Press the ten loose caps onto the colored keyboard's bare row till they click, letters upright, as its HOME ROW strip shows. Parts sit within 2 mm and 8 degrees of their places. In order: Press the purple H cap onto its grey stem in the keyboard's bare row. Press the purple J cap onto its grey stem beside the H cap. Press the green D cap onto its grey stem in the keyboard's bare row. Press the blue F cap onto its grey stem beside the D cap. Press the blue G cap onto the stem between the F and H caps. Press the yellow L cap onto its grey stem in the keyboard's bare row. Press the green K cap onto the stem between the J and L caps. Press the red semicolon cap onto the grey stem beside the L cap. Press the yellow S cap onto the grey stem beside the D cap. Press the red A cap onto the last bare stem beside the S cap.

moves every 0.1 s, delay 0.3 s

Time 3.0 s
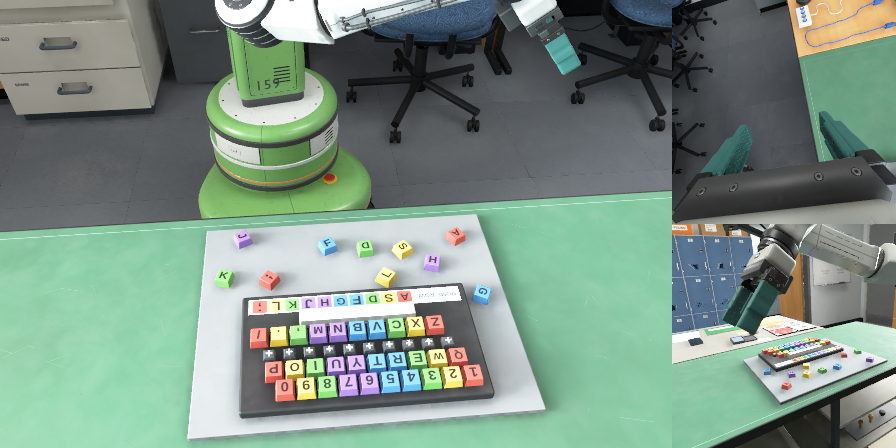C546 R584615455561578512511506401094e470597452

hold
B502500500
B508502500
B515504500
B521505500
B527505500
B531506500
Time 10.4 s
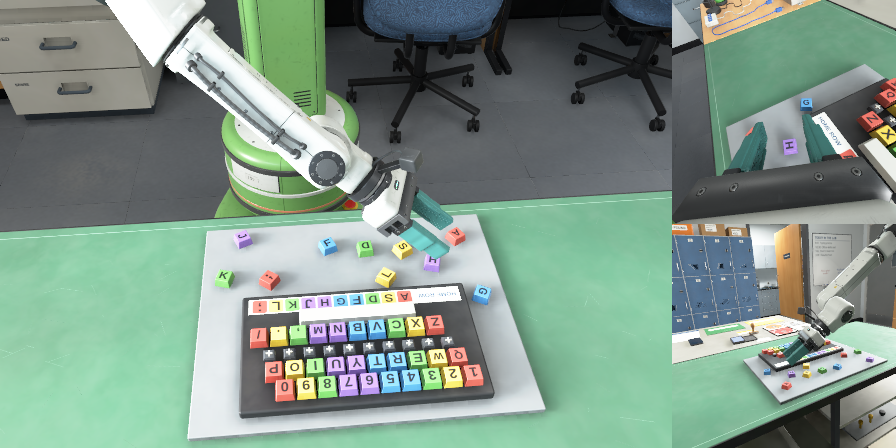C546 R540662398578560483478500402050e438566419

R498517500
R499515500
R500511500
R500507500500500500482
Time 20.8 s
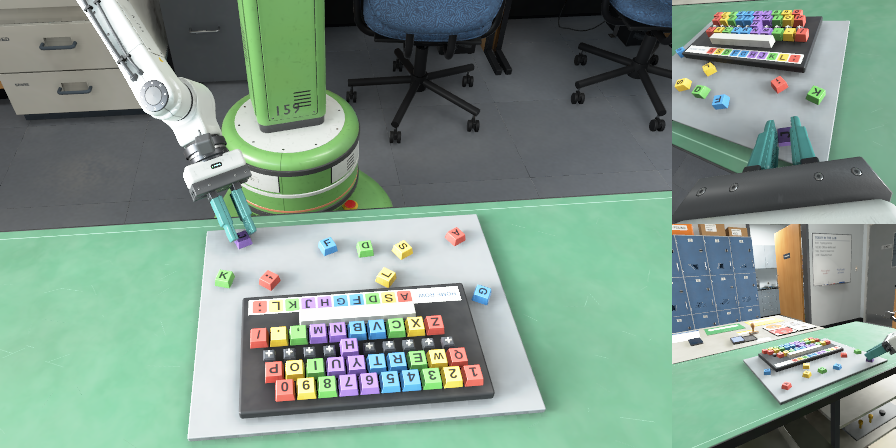C546 R462673409540563433414500449021e398578493

R513474477506521503500e502537506
R515482475507525503500e506554490
R515489473508528502500e509548461
R516494470507531501500e514536433
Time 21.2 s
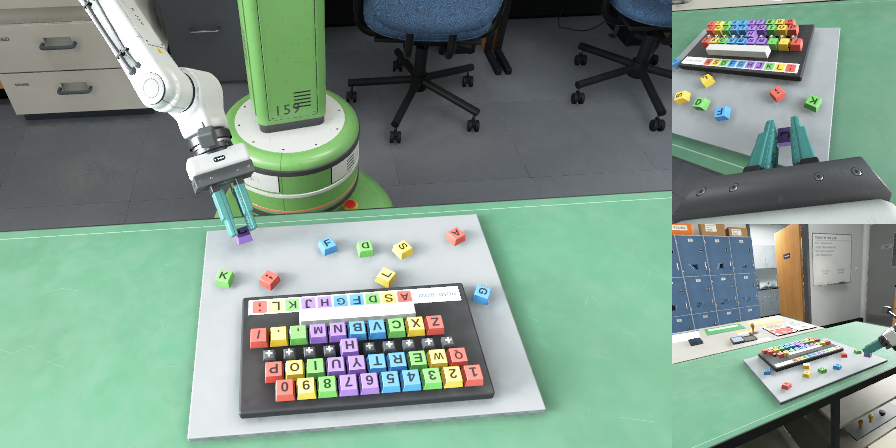C546 R463667406532565431409500458021e398580496

R517497466506535500500e525539419
R519499463505538500500e539547416
R522500461504541500500e553548415
R523500461501543500500e563540419
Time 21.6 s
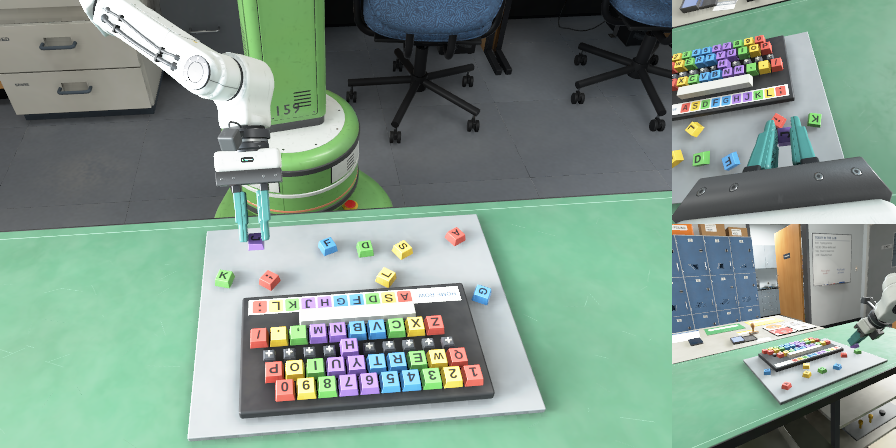C546 R469662397508573432401501489021e401598482

R524500462498543502500e568523423
R524500464496541504500e567497425
R524500466495538506500e566473427
R522499468495536507500e567455432
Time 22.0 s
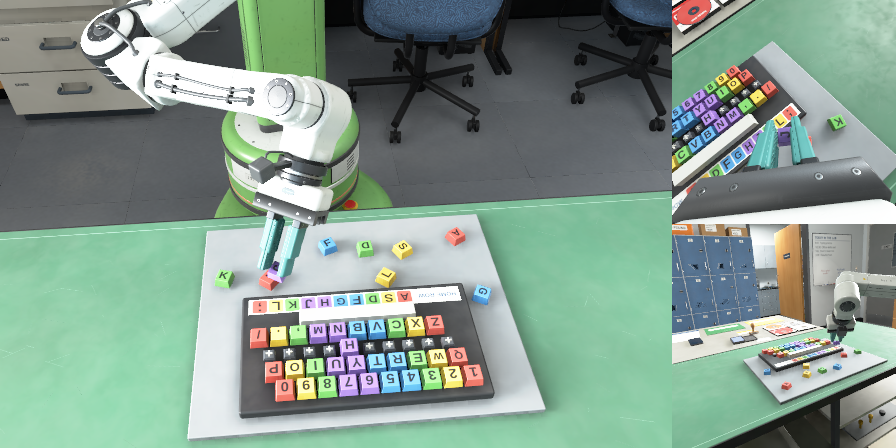C546 R478662380469578445413500550021e421616448

R520498471495533508500e568454445
R518497474496529508500e568464460
R517499477497525507500e565477473
R511502484498517505500e547489485
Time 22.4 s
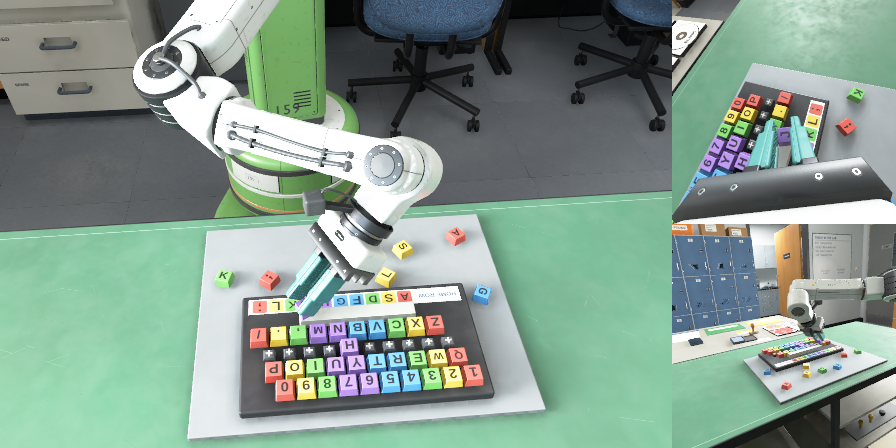C546 R486662368441573465448499585021e449608418

R505505492499509503500e527497494
R501505497
R500502499500501500500
hold
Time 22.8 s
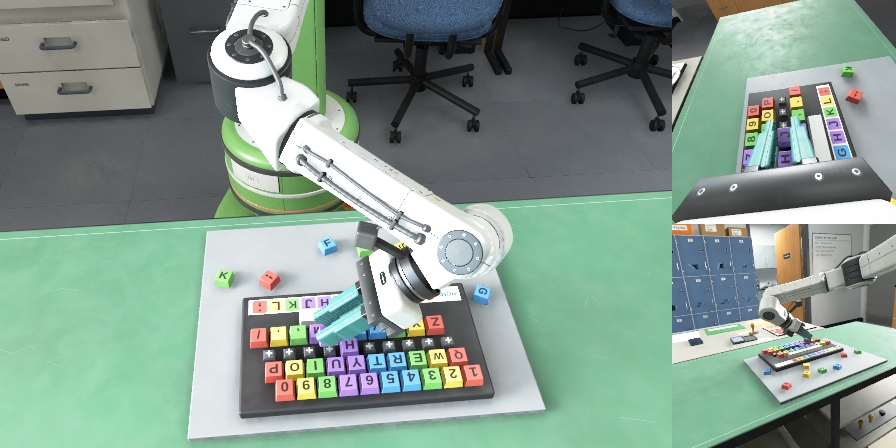C546 R495662357423563491488500599021e475597406

hold
R500500500
R500502500
R500506500e502501500
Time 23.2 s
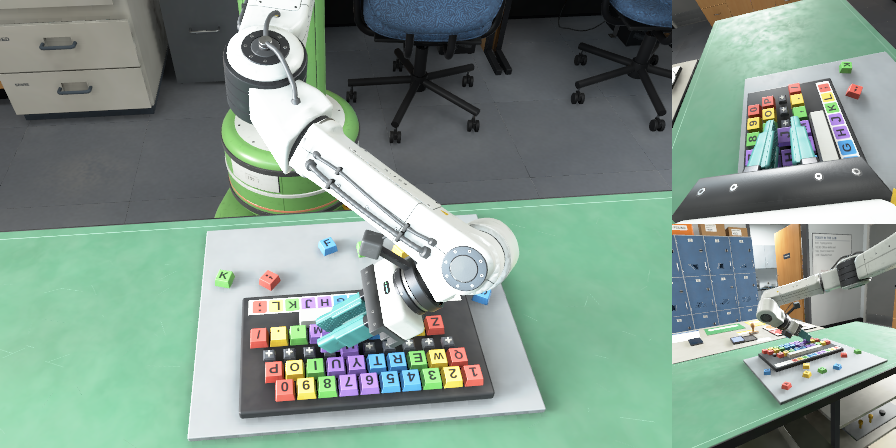C546 R495663356422562493491500600021e478597405

R500508500e504499499
R500507500e504498499
R500504500499500500510e502497499
R500501500499500500506
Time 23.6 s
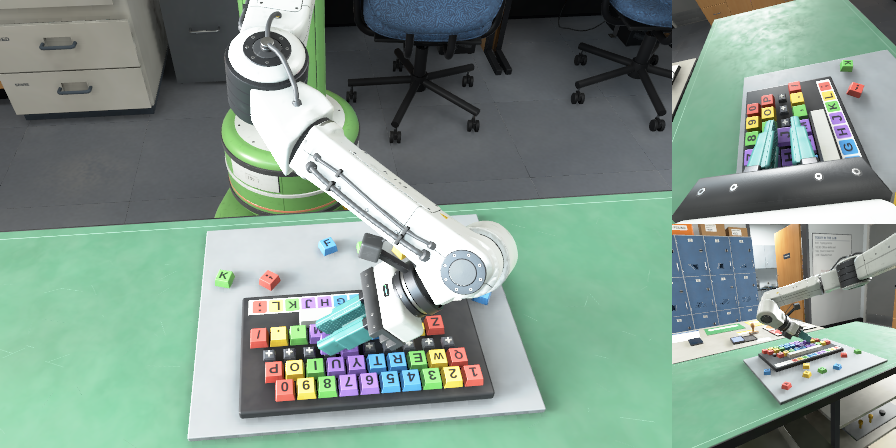C546 R495664356422562493491500600021e478597405

hold
hold
hold
hold
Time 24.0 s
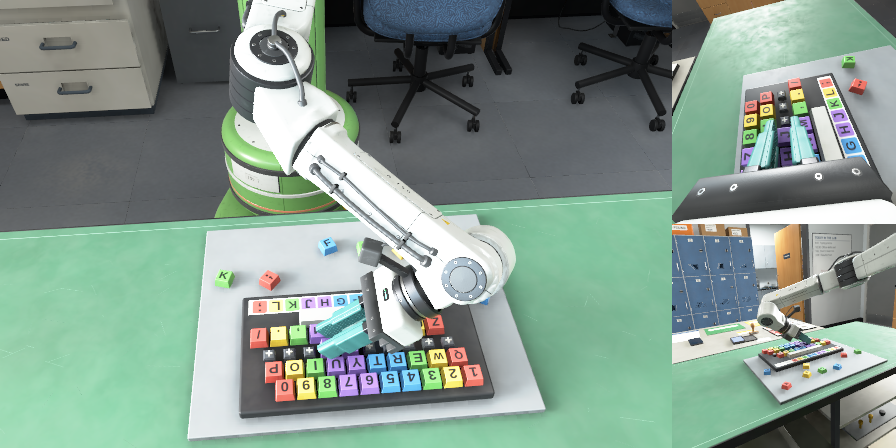C546 R495667356422562493491500600021e479597405

hold
R500498500
R500497500500500500483e501495499
Re501494499
R500499501
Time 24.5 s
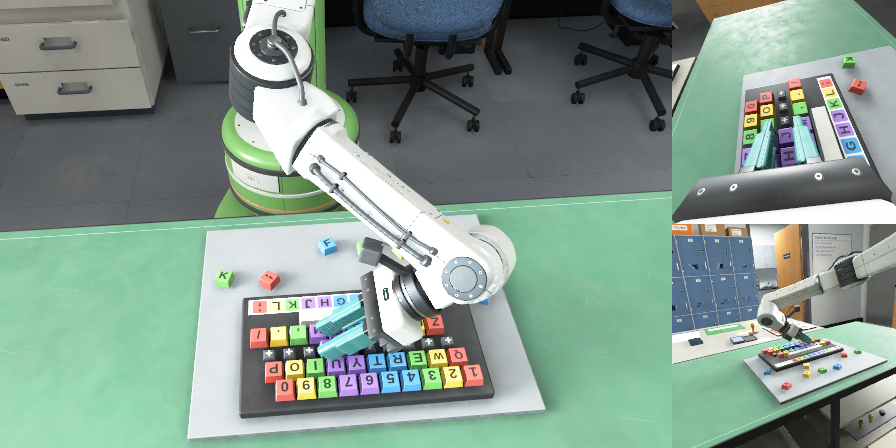C546 R495666356422562493491500600027e479597405

hold
R500501500
R500504500
R500506501e504498499
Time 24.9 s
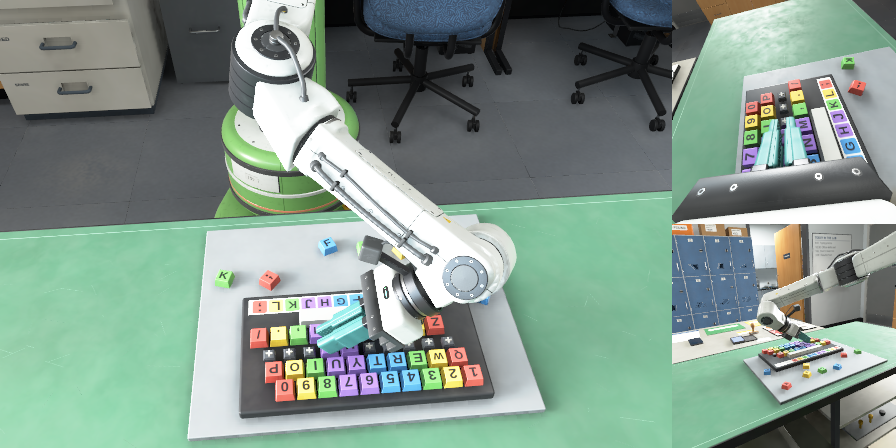C546 R495666356422562493491500600010e479595405

R500506501e504496499
R500506501e503498499
R500506501501500499500
hold
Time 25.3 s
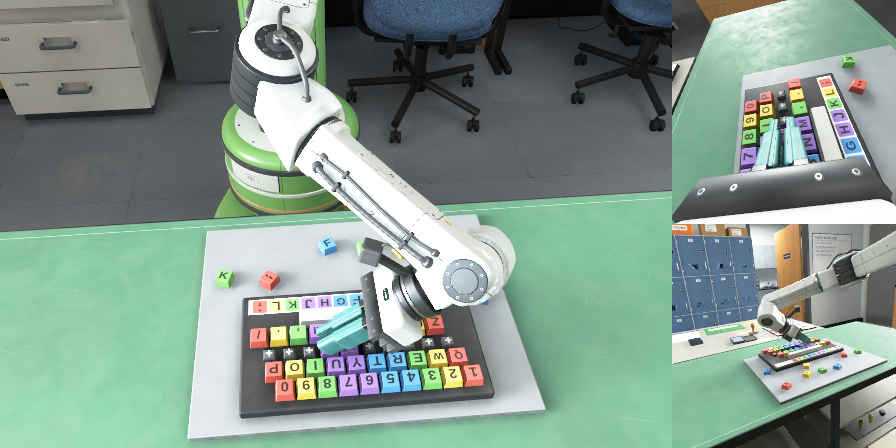C546 R495667356422562493491501600010e480595405

hold
R501501502500499499500
R502496505500497499523e495490499
R509487514500489499500e492473497
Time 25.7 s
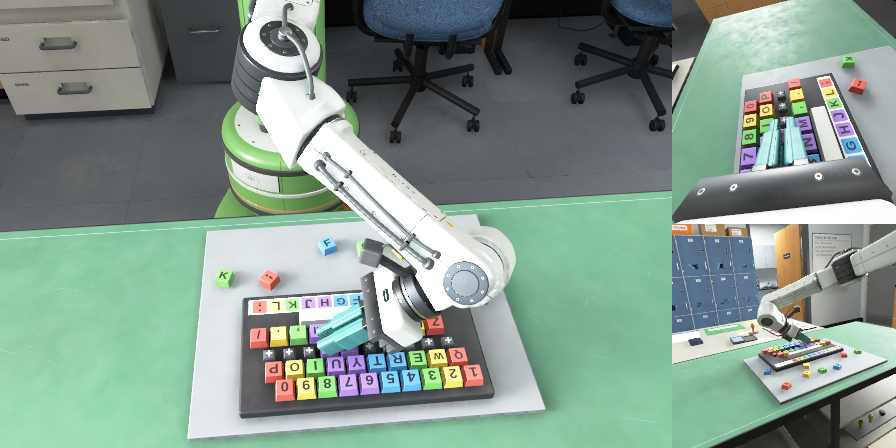C546 R495667356422562493491500600010e481594404

R517481525500480500500e494458496
R524486537500472501500e501452496
R528495545500467501500
R532500550500464501500
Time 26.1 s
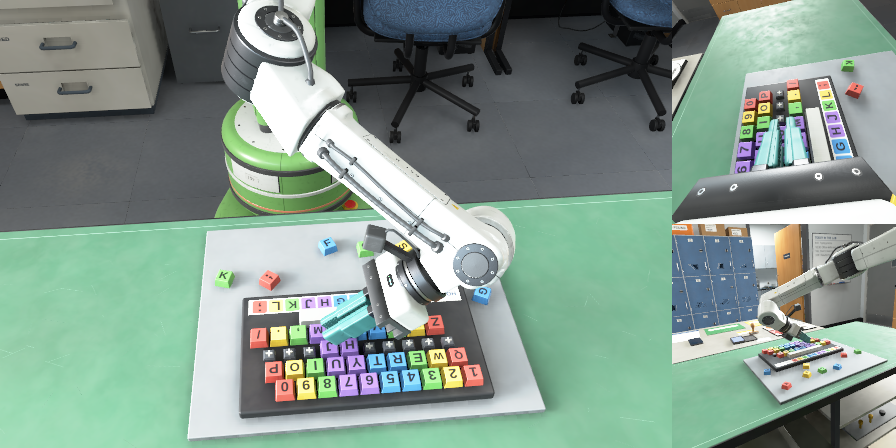C546 R498664360423562484480501598013e479589404

R532503549500464501500
R528511542500469501500e516504498
R522519533500476501500e515515498
R513519519500486500500e512514499
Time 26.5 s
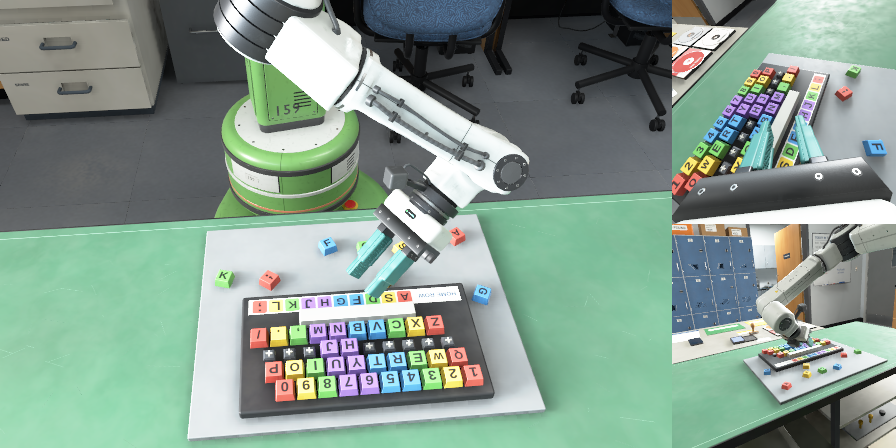C546 R510662379439561449437501577033e481574403

R506513508500494500500
R501507501
hold
hold
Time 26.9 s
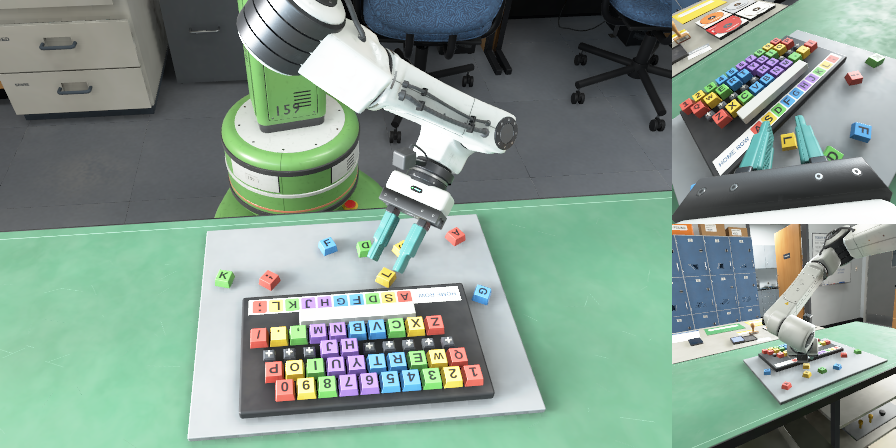C546 R517668390456560434417500556033e487577402

hold
R499499503501496499500
R497499507503489499500
R492500514506476498500
R489501521509464497500e456478506
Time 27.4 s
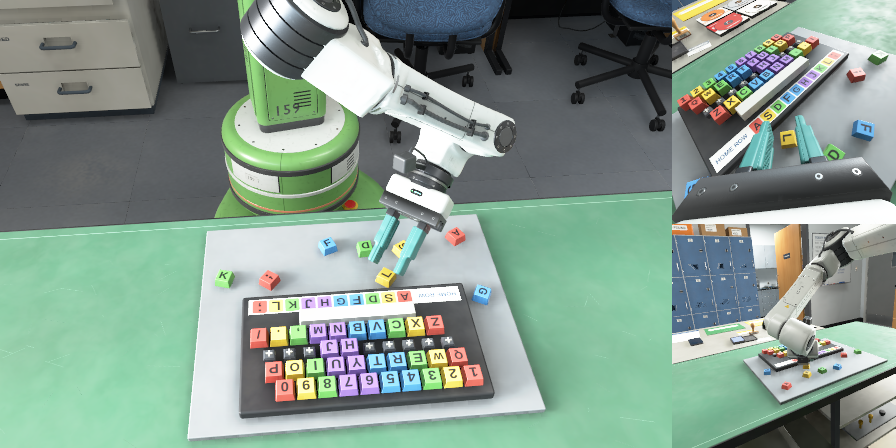C546 R517669390456560433416500555033e488578402

R488501526510458497500e442476511
R489501527510460498500e435479517
R493500521508470500500e445486518
R496499512505482500500e460495516
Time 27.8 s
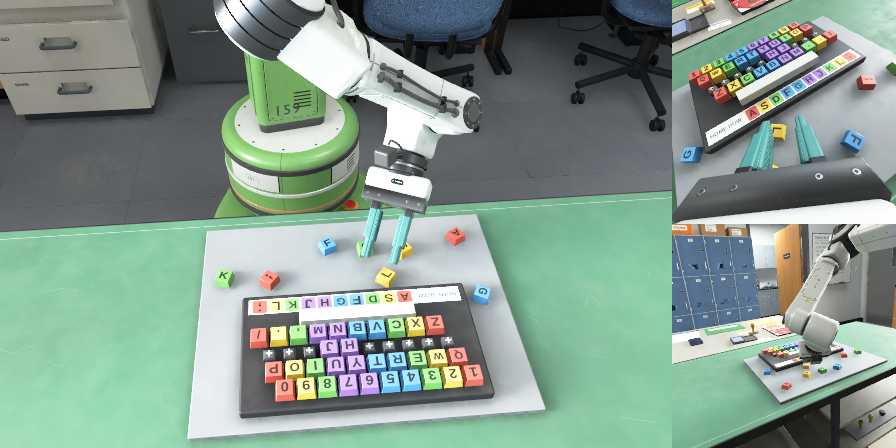C546 R515669394475565428406499533033e478572403

R499500504502492500500e481498508
Re494500503
R500500500
hold
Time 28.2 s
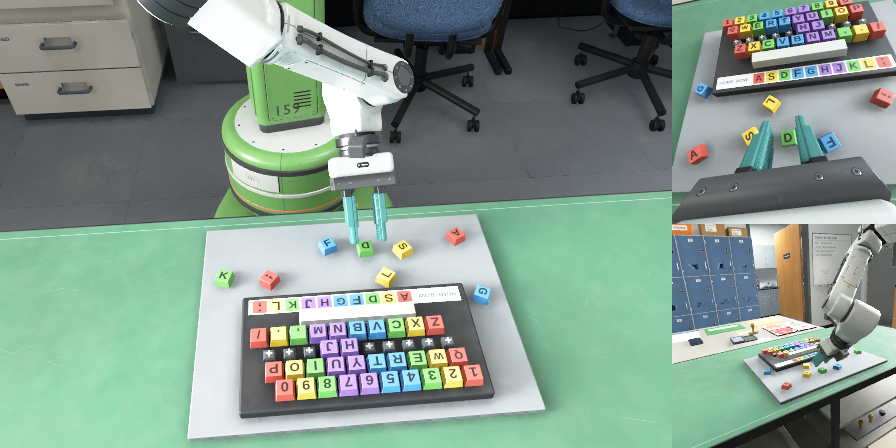C546 R511670404512575434402500482033e456566410

hold
R499507499500503500500e492515502
R499514499500505500482e486529504
R499511500e490524502
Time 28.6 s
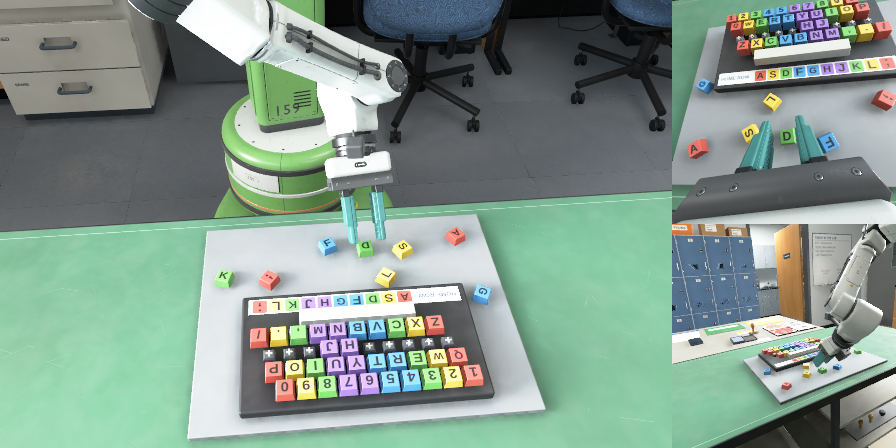C546 R511670404514575435402500480033e454566410

R500504500
hold
hold
hold
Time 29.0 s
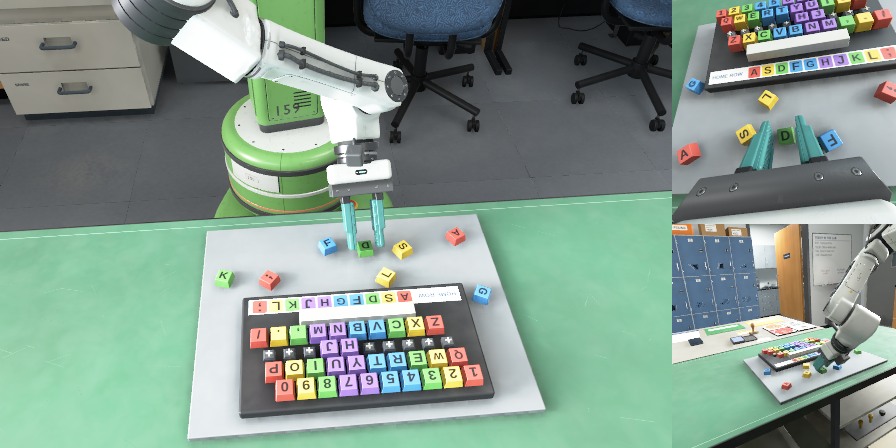C546 R511674404511575435401500484033e450574411

R500499500
R500496500
R501490497
R504480486500501500500
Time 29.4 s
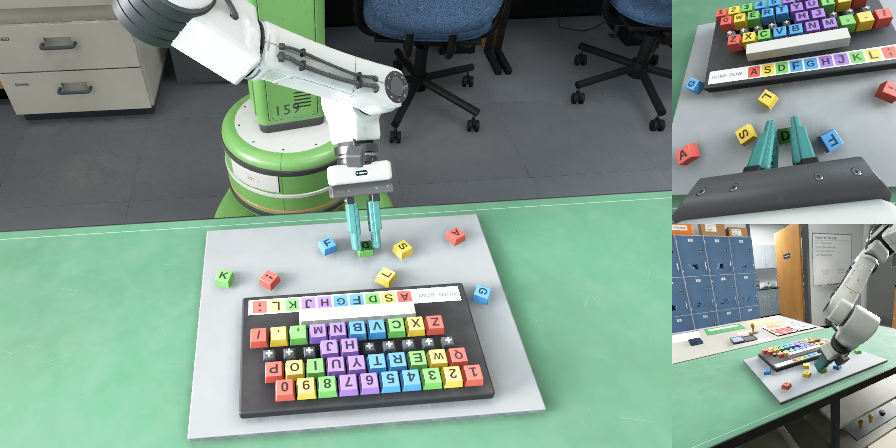C546 R511674404511575435401500484021e450574411

R507473471e507464501
R512475454500502500500e511462500
R516482440500503500500e516470498
R518490434500503500500e520482495
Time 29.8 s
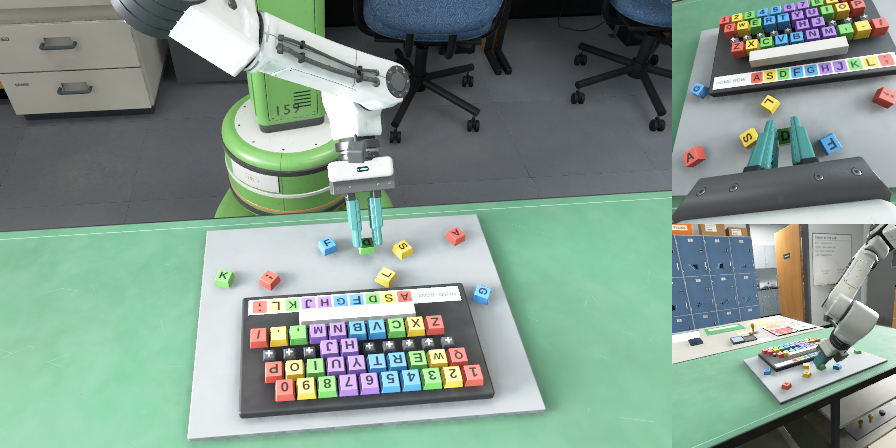C546 R511671403511575435401500484021e450569412

R519496434500502500500e521492493
R517499439500502500500e520498493
R514500447500502500500e519503493
R509503466e514506494
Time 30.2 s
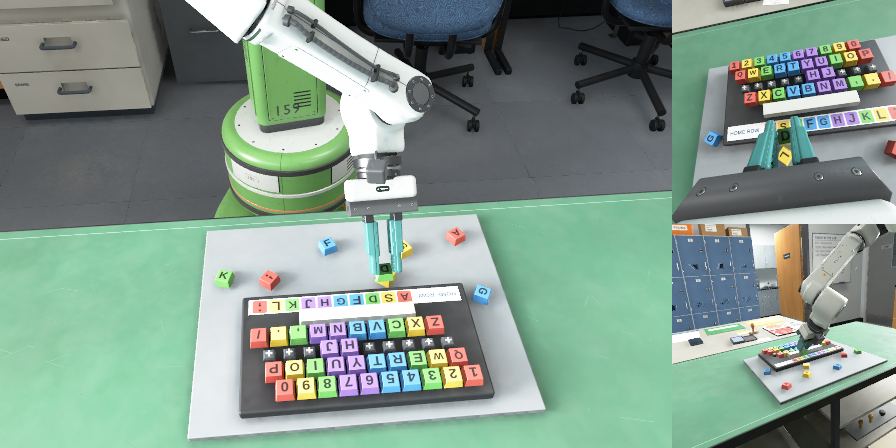C546 R518662379508575434401500488021e457557411

R504506485
R500505496
hold
hold
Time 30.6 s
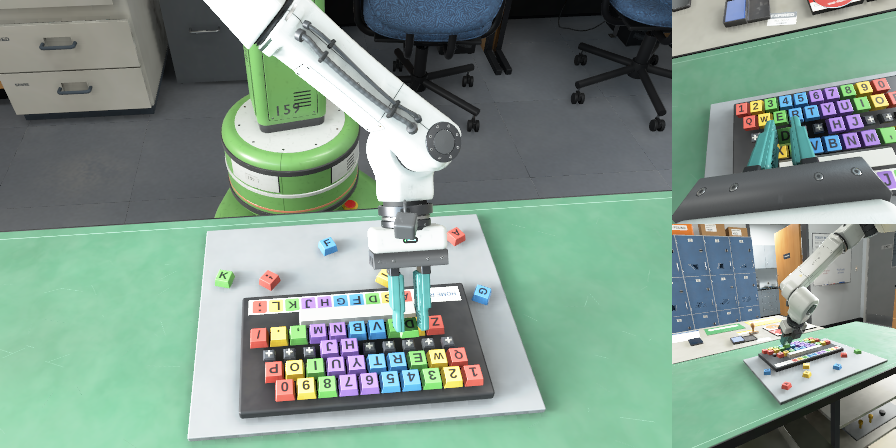C546 R524662357506575434400500491021e465557408

R500500501
hold
R500502500
R500505500500501500500
R501508500
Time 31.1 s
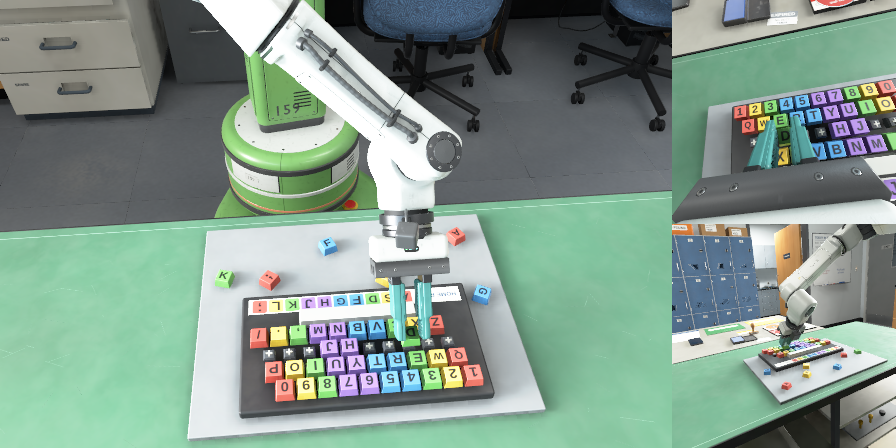C546 R524664356506575434400500490021e465559407

R501508500
R500508500
R499507500
R500506500
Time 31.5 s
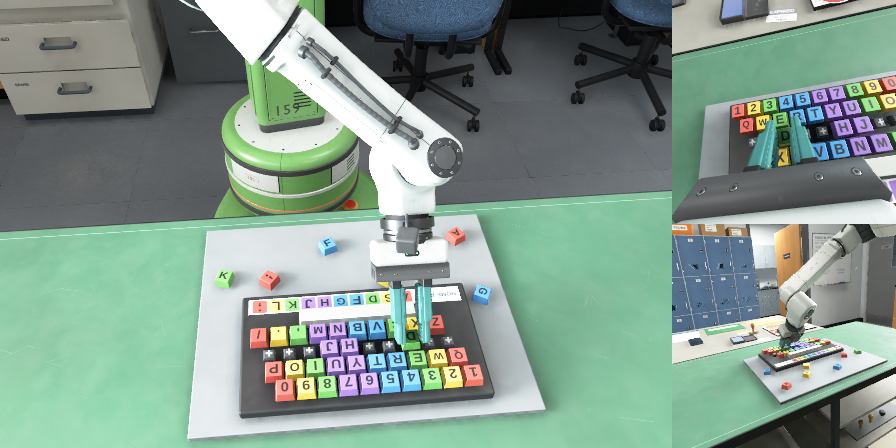C546 R524666356506575434400500491021e465561407

R500505500
R500506500
hold
hold
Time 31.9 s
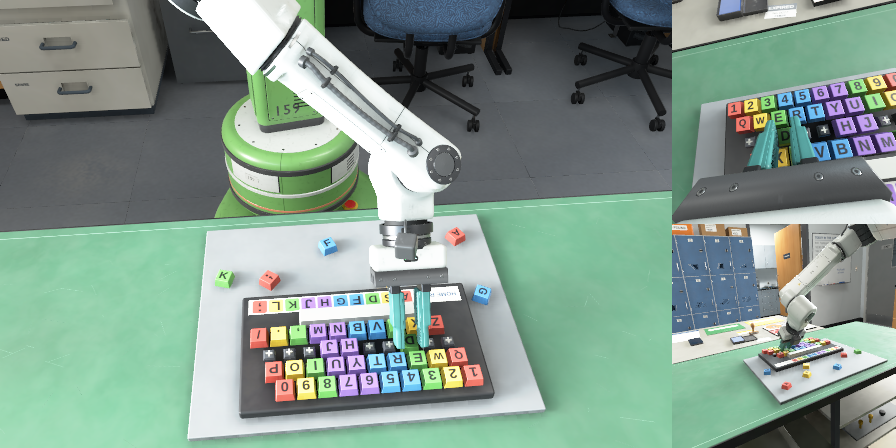C546 R524668356505575434400500491021e465563406

R500503500
R500500500501500500510
R500499500501500500506
hold
hold
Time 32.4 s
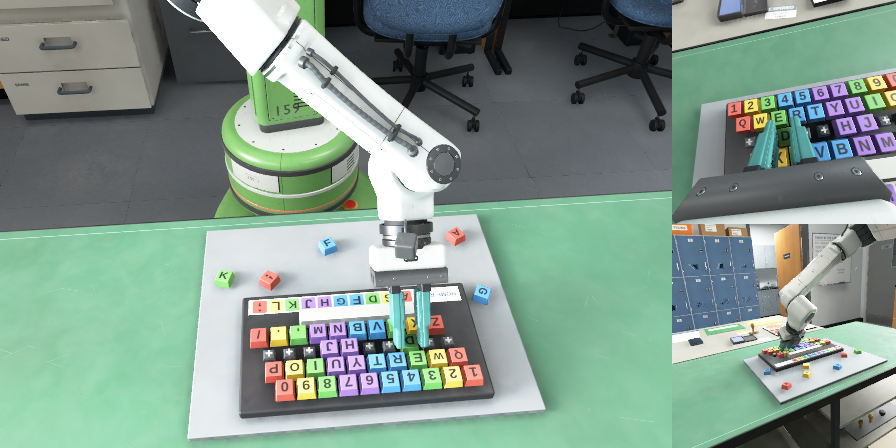C546 R524668356505575434400500491021e465564406

hold
hold
R500499500
R500496501e500494501
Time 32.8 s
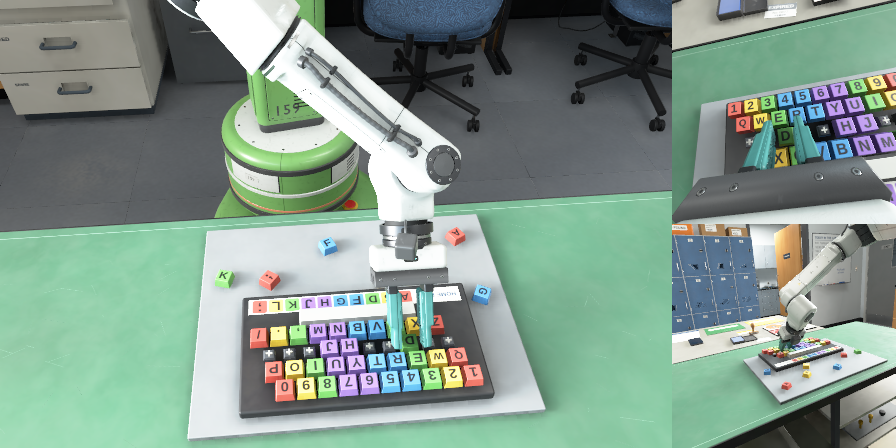C546 R524668356505575434400500491027e465563407

R498491504499502500506e501493501
R491485514498510500500e498491502
R483483527497519500500e496493502
R474488542496528500500e502503499
R468494553495536501500e508514495
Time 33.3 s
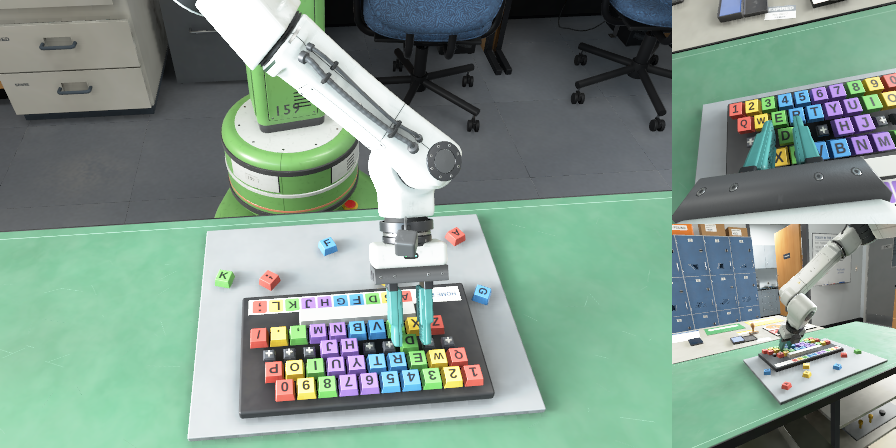C546 R524666356505575434400500492027e465562407

R465498558495540502500e512523493
R464500560495541503500
R464502560495540504500
R466505559496539505500
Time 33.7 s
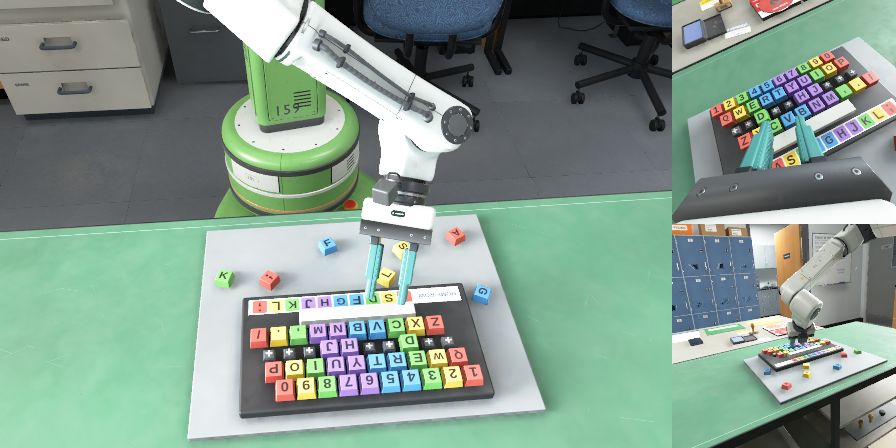C546 R514661372480571433404500529033e466562407

R472513550497533504500
R479520537498525503500
R488518521499514502500
R495512509500506502500
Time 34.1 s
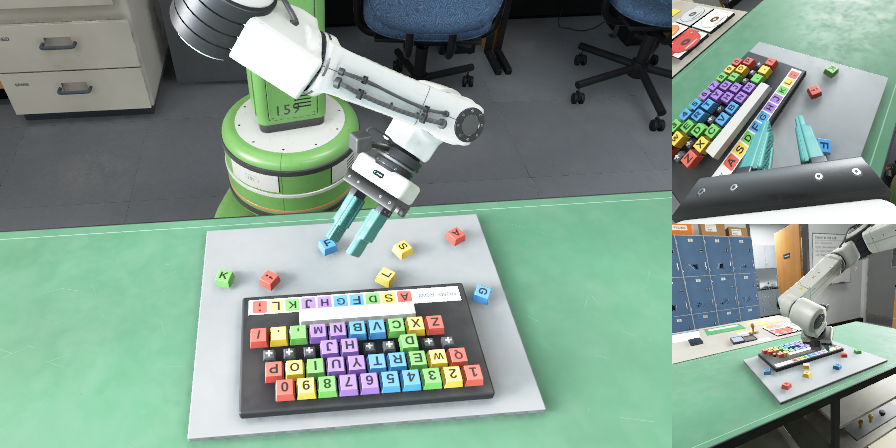C546 R501662394447566447430501571033e468576405

R499506502
hold
hold
hold
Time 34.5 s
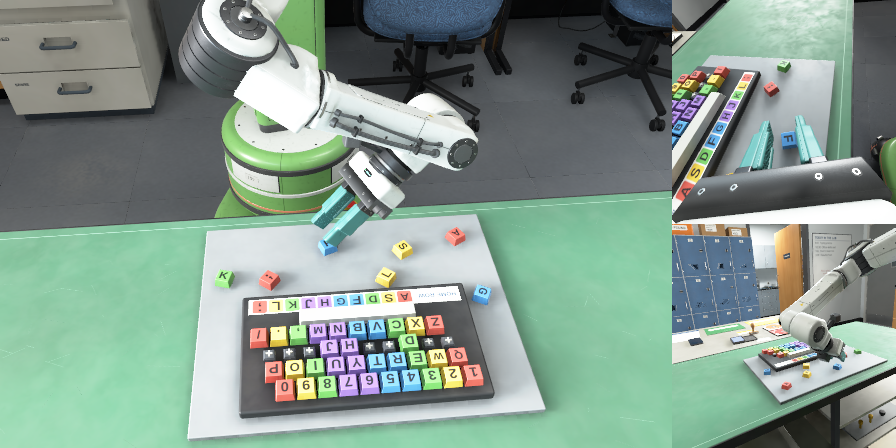C546 R494668407431563464454501589033e468588406

R500508500500499499500
R500514501500498499482
R500511501
hold
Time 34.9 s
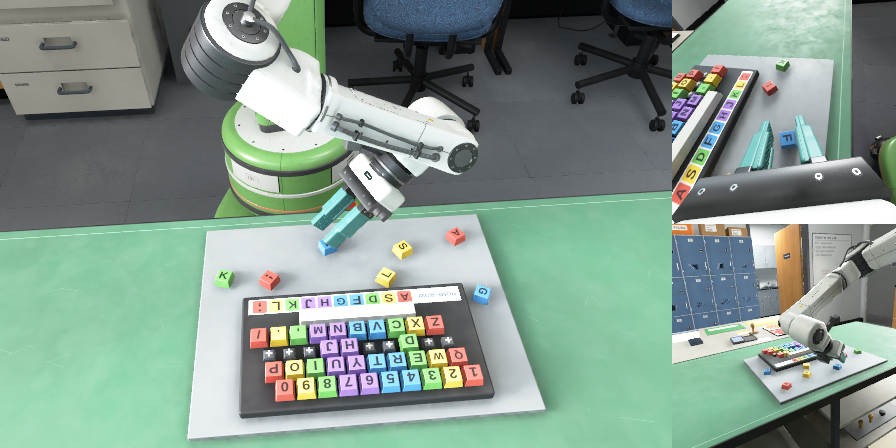C546 R493669407430562465455500589033e468588406

hold
R500500500
hold
hold
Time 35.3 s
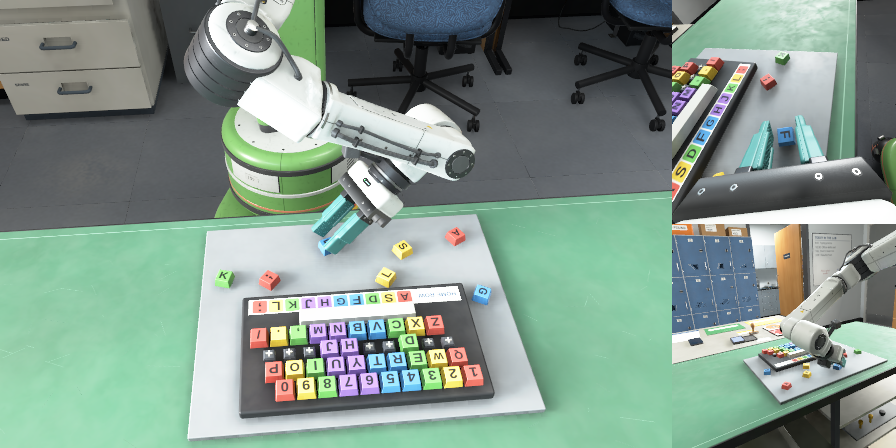C546 R494673407431563464453500589030e468591406

hold
R500499500
R500496500
R501490498500498500500
R503480493501490499500
R505473487503481497500
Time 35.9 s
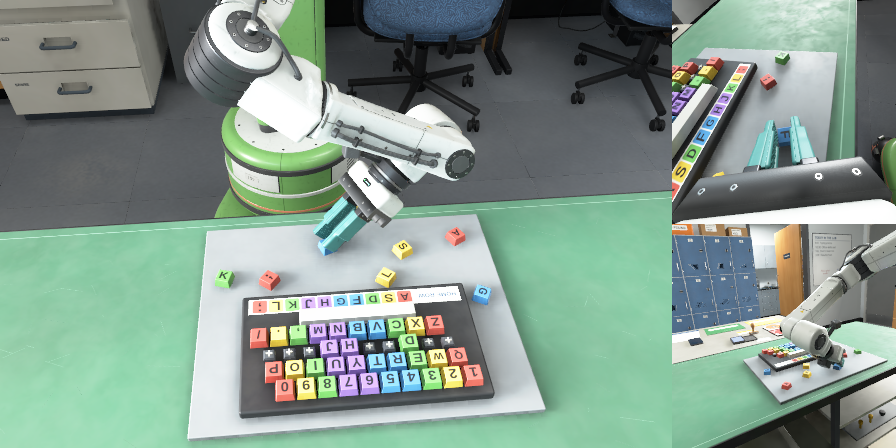C546 R494673407431563464453500589020e468591406

R509475478505470494500
R512483472507461494500e479446507
R515491470507456495500e478447511
R516497470507455496500e474453516
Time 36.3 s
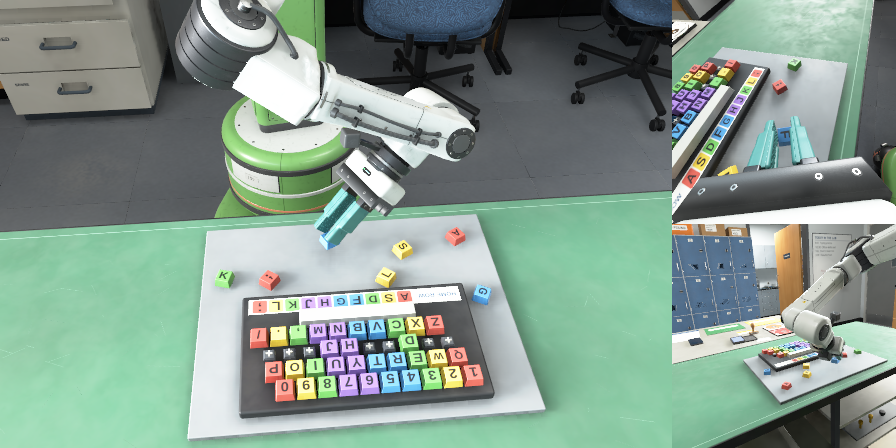C546 R495666404438565456442500581020e467582405

R516500471507455497500e462467522
R516501472506455498500e450484528
R516500472503454499500e446496531
R516499472501454499500e455501529
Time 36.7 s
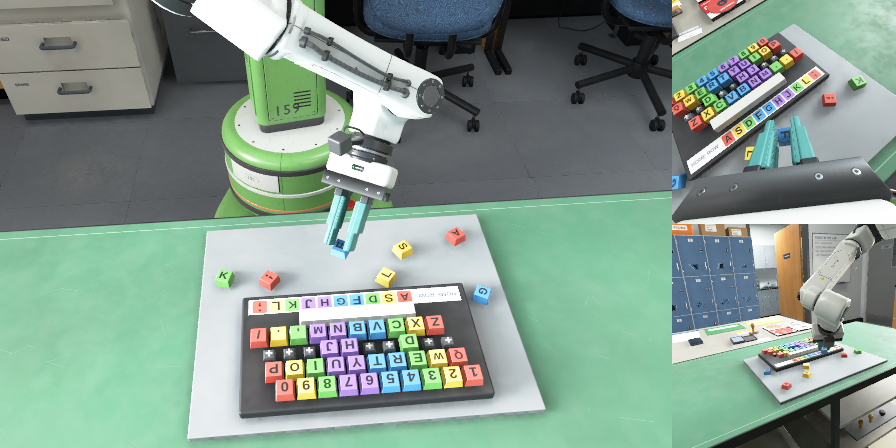C546 R501662392477574437406499534020e458561410

R515499473499455499500e468500523
R515500474498457498500e487494511
R514500476497459496500e508486498
R513499476497461495500
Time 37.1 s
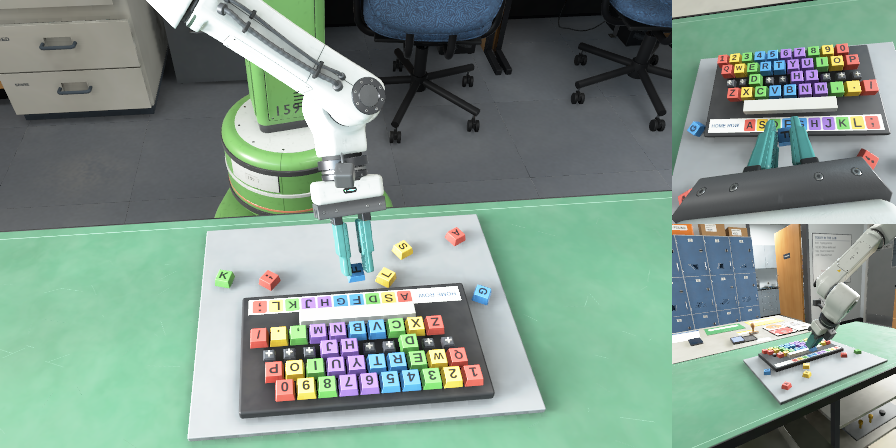C546 R508662380519578440405499469020e439556421

R512498476496461494500
R513497476496460493500
R512499478498459492500
R511500480499461491500
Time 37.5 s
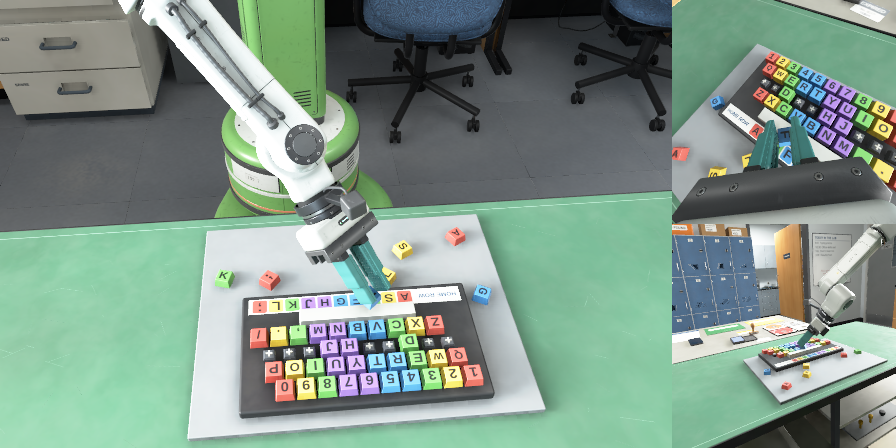C546 R513662370553574459439500421020e441551421

R508502485500470493500
R504505492500483496500
R502505497500493498500
R500503500500498499500
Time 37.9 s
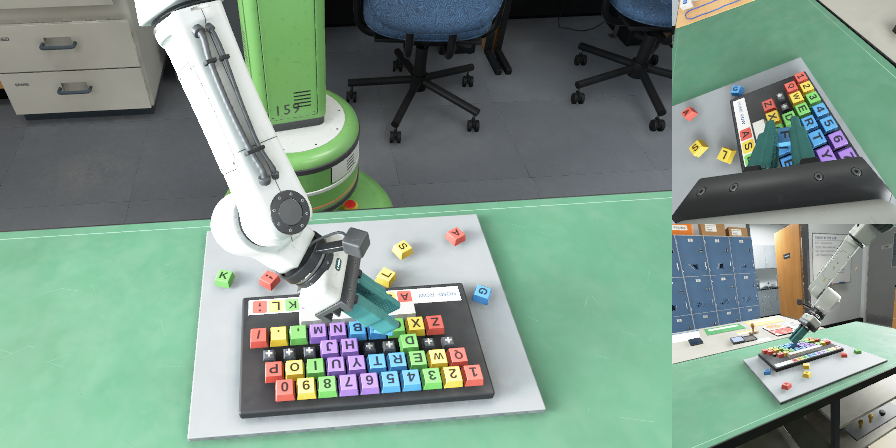C546 R518661360575566494493500400020e456556411

hold
hold
hold
R500504499
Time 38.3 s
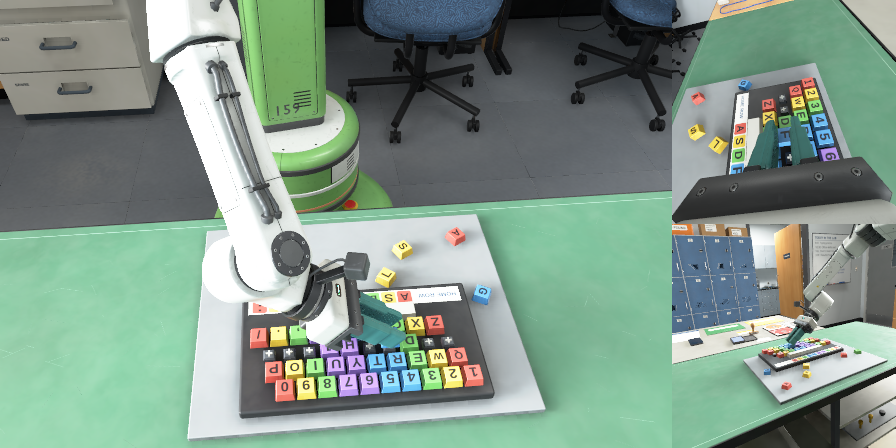C546 R519663358578563507509500400020e460564408

R501508499
R501508499
R500505499500500500510
R500503500500500500506
hold
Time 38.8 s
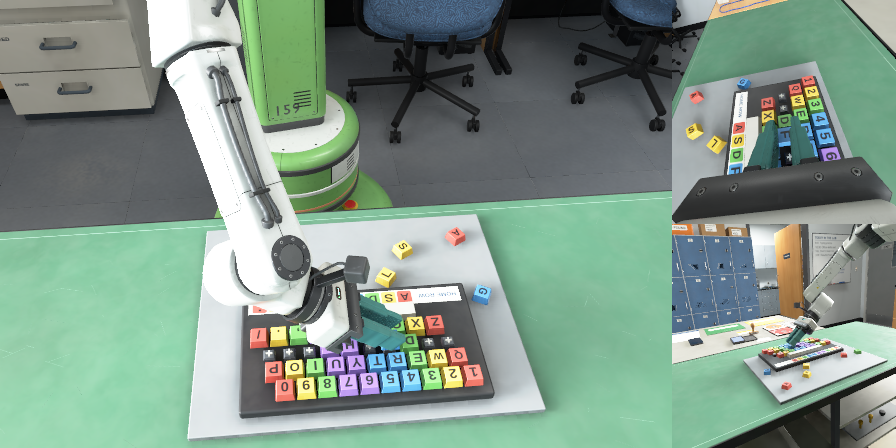C546 R519665358578562507509500400020e460565408

hold
hold
hold
hold
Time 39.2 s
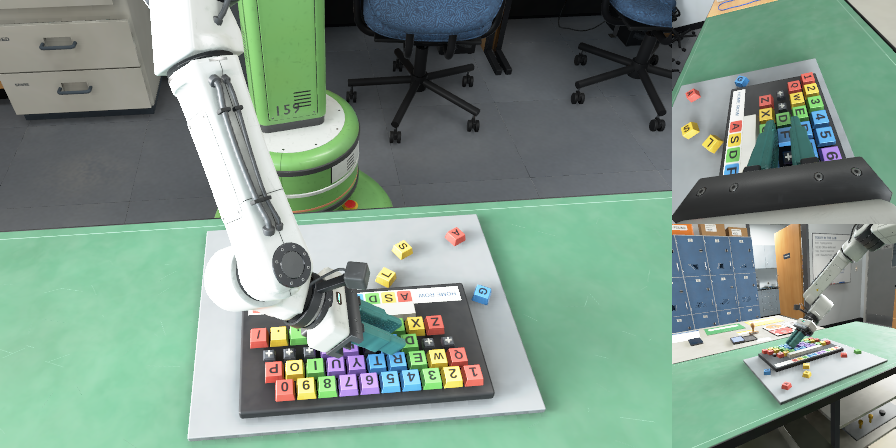C546 R519667358578562507509500400025e460567408

R500498501
R500496501500500500483
hold
hold
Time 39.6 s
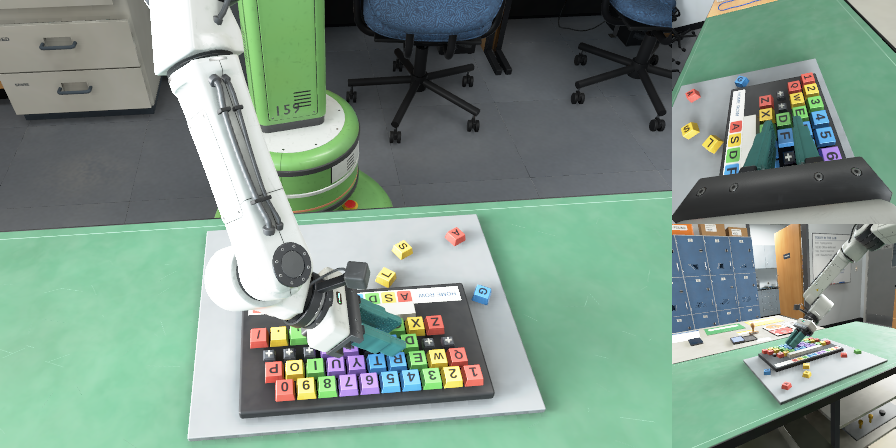C546 R519667358578562507509500400026e460567408

hold
R500500500
R500503500
R500505500
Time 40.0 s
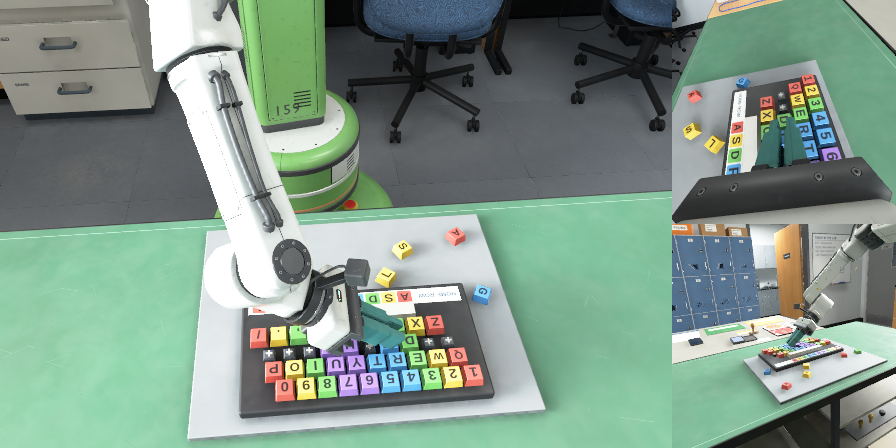C546 R519666358578563507509500400009e460566408

R500506501
R500506501
R499506501
hold
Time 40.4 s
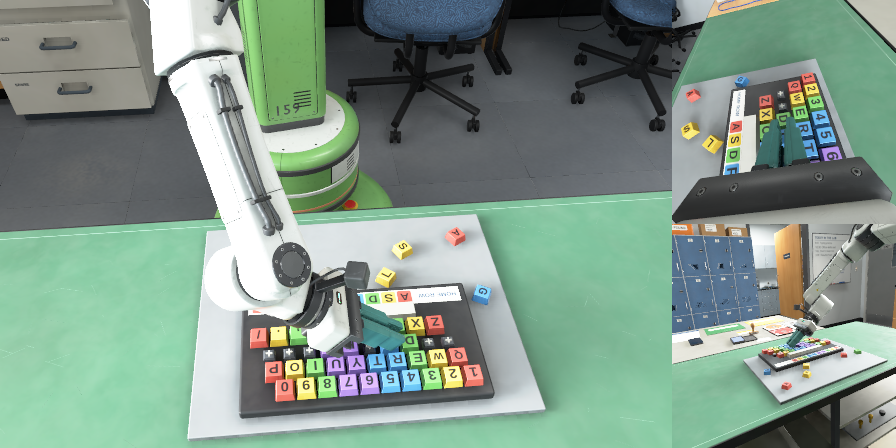C546 R520667358578562507509500400009e460567408

hold
hold
R500502502
R503497504500501501524
R514488510500505500500
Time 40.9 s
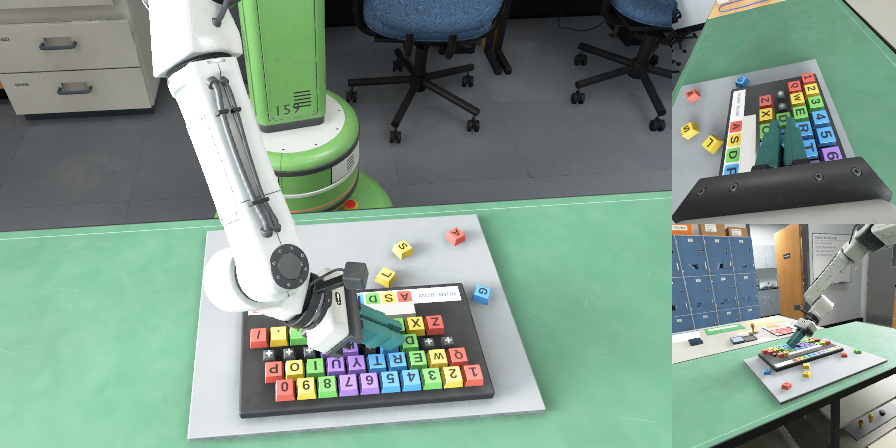C546 R519667358578562507509500400009e460568408

R527481517500511499500
R541485526500516498500
R550494533500520498500
R554500537500522498500
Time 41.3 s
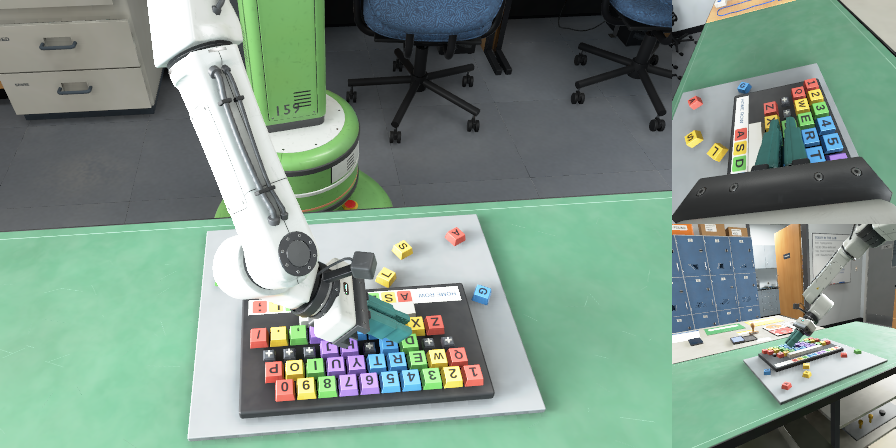C546 R523664361579562503504500400010e459564408

R551504536499522498500
R543512530499518498500
R532518522499514498500
R518517512500508499500
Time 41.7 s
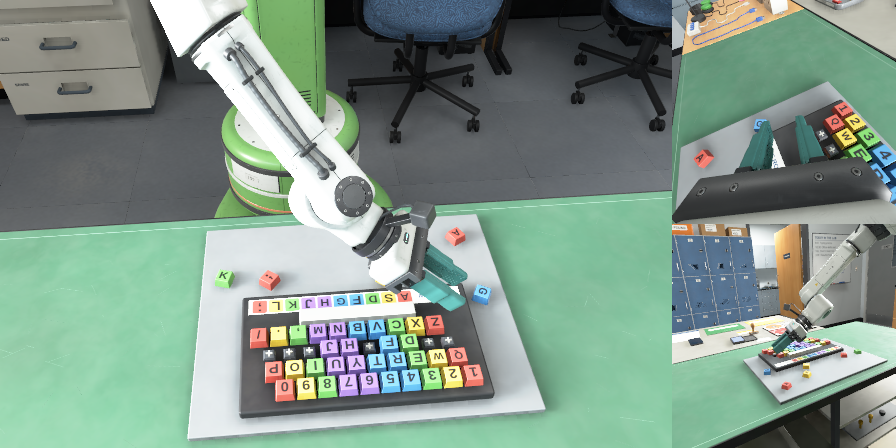C546 R544662375578559480475500403033e455559411

R507512504
R501506500499501500500
hold
hold
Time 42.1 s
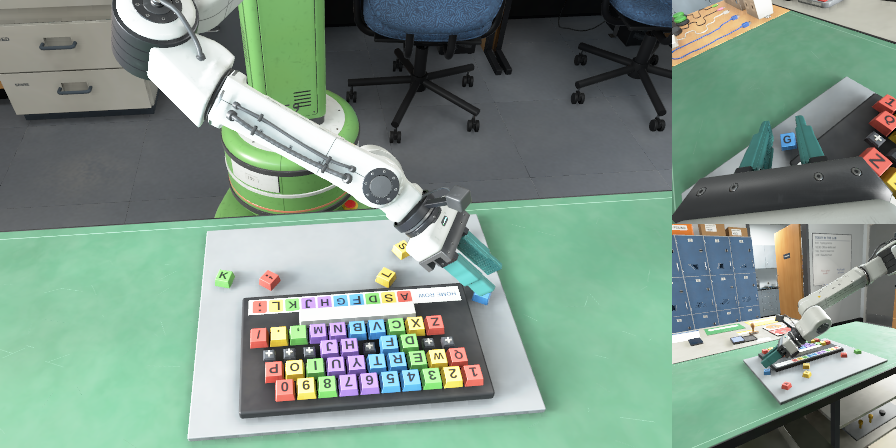C546 R555668383575558467459500409033e444587416

hold
R499508500500498500500
R499514500500496500482
R500511500
